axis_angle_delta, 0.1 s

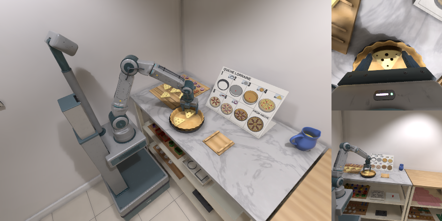R 491 -232 38, 16 9 -98, 49 -87 0, 87. Base. Camera -109 -882 820, 40 64 -65, 80 -60 -10

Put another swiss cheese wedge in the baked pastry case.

position: -0.1 0.0 -0.3; gripper: 10.1
base: 0.0 0.0 0.0
